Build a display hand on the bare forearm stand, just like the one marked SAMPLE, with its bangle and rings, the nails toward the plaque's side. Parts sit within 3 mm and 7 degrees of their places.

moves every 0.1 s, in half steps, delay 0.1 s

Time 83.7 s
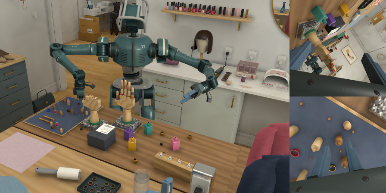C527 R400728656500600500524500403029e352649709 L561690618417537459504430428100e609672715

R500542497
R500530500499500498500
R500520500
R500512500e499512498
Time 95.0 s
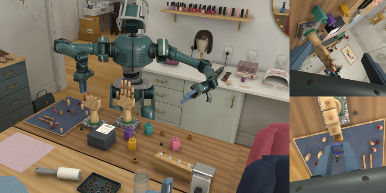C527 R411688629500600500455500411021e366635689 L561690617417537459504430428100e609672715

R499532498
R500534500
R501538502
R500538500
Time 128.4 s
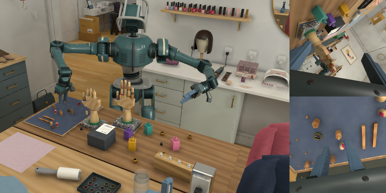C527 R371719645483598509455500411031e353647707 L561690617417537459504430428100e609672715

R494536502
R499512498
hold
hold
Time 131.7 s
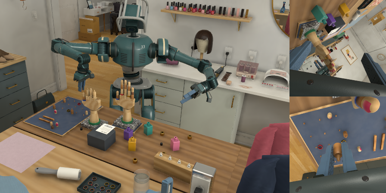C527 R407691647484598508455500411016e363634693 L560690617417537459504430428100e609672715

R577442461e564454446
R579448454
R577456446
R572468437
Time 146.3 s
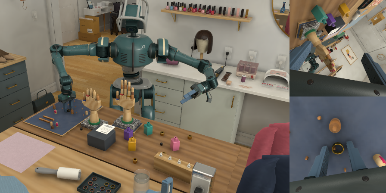C527 R376739660499600500440500420035e348656723 L561690617417537459504430428100e609672715

hold
R500500500502500499465
hold
hold
hold
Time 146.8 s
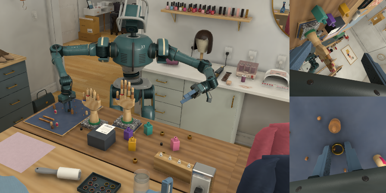C527 R376739660500600501440501420022e348656723 L561690617417537459504430428100e609672715

hold
hold
R502486499
R503464497
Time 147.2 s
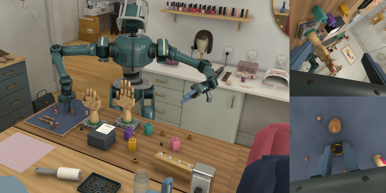C527 R376739660500600501440501420022e348656723 L561690617417537459504430428100e609672715

R511440491500498500500
R528422480500496500500
R540414470500496500500e506482472
R546412465500496500500e510476458 Le501494502
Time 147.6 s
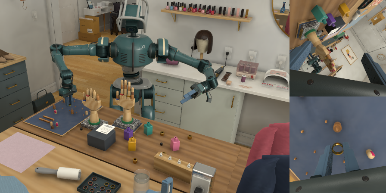C527 R380725657500600500442500419022e348654723 L560690618417537459504430428100e609672715

R550414463500496500500e514474450
R551416461500494500500e519474444
R554418462501494502500e522468441
R555420460500494500500
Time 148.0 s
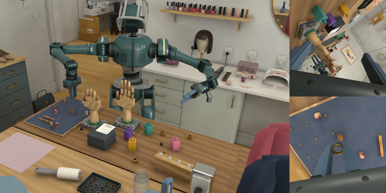C527 R393703647500600500445500416022e352647710 L560690617417538459504430428100e610671715

R556422458500496500500
R556424458500496500500
R560424457500494500500
R562426455500494500500
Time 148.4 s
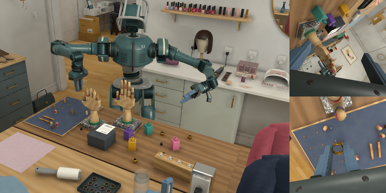C527 R405686638500600500449500414022e360639696 L560690617417538459504430428100e610671715

R563428454500496500500e554454443
R565432453500496500500
R569442449499494498500
R574458445499494498500
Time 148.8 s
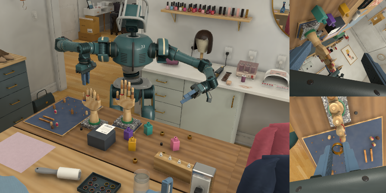C527 R417673629500600501451501413022e369632687 L560690617417538459504430428100e610671715

R562488453498496501500
R540524470498496501500
R519538485
hold
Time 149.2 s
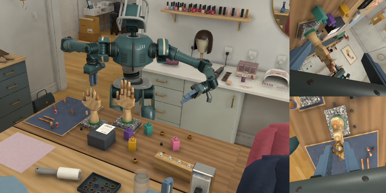C527 R429673620499600500454500411022e381629677 L561690617417537459504430428100e610671715

hold
R501500502
hold
R500508500
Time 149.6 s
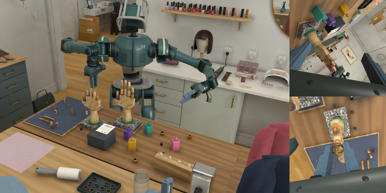C527 R429674620500600500454500411022e382630676 L561690617417537459504430428100e610671715

R500522500
R500534500
R500540500
R500544500
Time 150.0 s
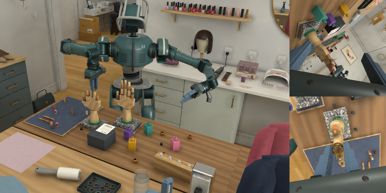C527 R429680620500600500454500411022e381632676 L561690617417537459504430428100e610671715

R500548500
R500544500
R500536500e497510500
R500524500e498502501
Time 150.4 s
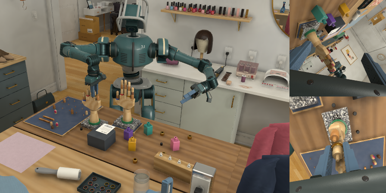C527 R429690620500600500454500411022e380637676 L560690617417537459504430428100e610671715

hold
hold
hold
R500502500500500500514
hold
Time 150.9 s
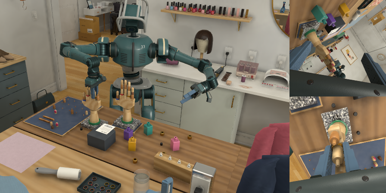C527 R429691620500600500454500411022e380637676 L561690617417537459504430428100e610671715

hold
hold
R500494500
R500470500
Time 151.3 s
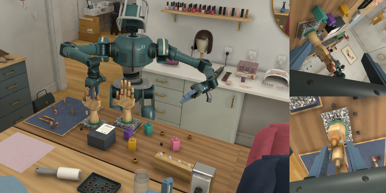C527 R429691620500600500454500411036e380637676 L561690617417537459504430428100e610671715

R498442501
R494416505500498500500
R480410514
R452446533500496500500
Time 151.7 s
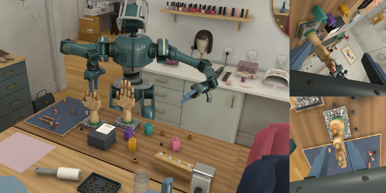C527 R427675621500600500455500411036e379631678 L561690617417537459504430428100e610671715

R425494550500494500500
R414530556500492500500
R419548555500494500500
R426562552503494500500
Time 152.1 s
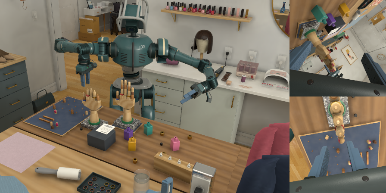C527 R413677631500600499459499409036e368634687 L560690617417537459504430428100e610671715

R431568548503494500500e446534567
R434574546501494502500
R437578543500492500500
R440584541500492500500
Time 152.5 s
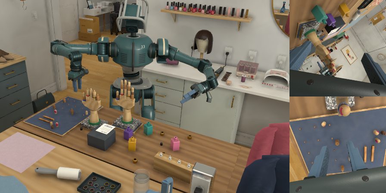C527 R398693642500600500464500407036e356642701 L561690617417537459504430428100e610671715

R446588536500494500500
R455594531500494500500
R464596526500494500500
R475586517500496500500
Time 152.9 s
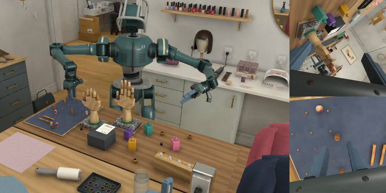C527 R386715651500600500469500405036e350651715 L561690617417537459504430428100e610671715

R489568509500496500500
R497538503
hold
R500500500
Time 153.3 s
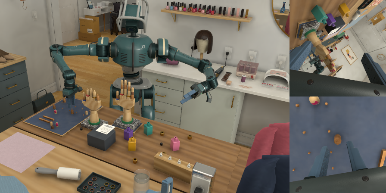C527 R385725652500600500471500404036e350653716 L560690617417537459504430428100e610671715

hold
R500504500500500500494
R500522500
R500542500
R500548500
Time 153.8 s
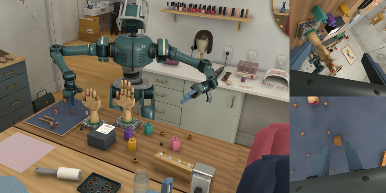C527 R385730652500600500471500404030e350654715 L561690617417537459504430428100e610671715

R500544500e503502485
R500532500e503498487
R500520500
R500510500
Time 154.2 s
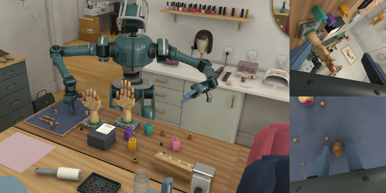C527 R384736652500600500471500404030e351654713 L561690617417537459504430428100e610671715

hold
R500500500
R500500500502500499500
hold
R500500500
